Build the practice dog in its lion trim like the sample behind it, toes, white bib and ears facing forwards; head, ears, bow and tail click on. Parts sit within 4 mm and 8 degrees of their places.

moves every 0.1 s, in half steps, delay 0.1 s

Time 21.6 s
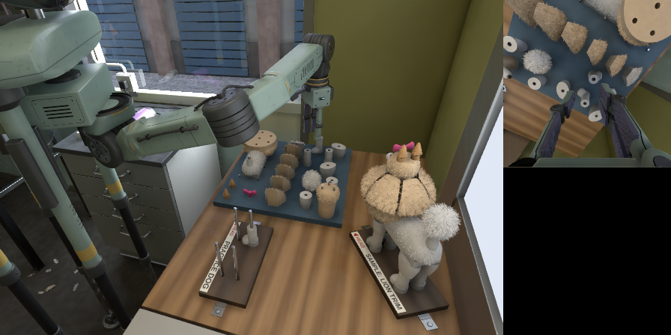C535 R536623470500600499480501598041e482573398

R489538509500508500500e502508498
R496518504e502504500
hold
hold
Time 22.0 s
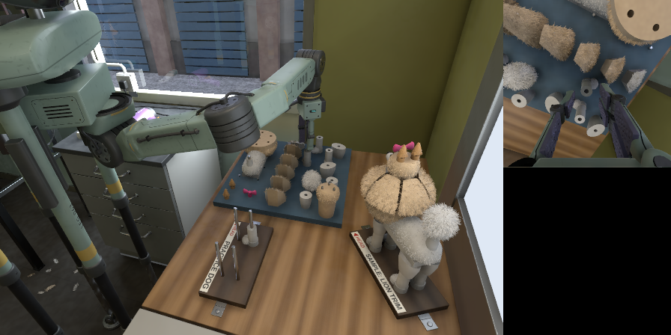C535 R533632473501600499487501599041e483575398

R500520498502506502500
R502540496502512502500
R502548496500510502500
R500540500500504500500
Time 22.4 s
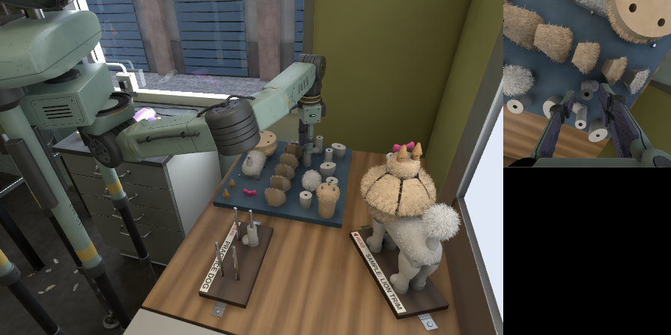C535 R533637472500600500492500600041e483577397

R498524500
R500508500
hold
R500498500500500500477
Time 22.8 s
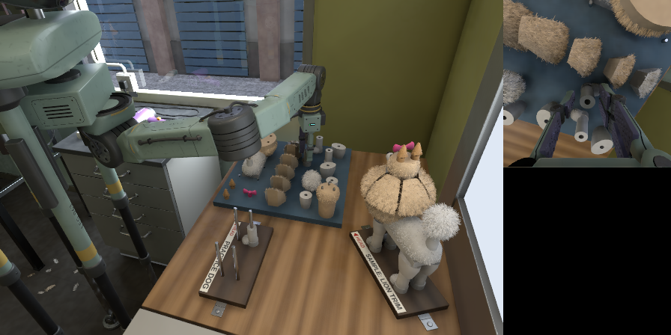C535 R533642472500600500494500600041e484580397

R500498500
hold
hold
hold
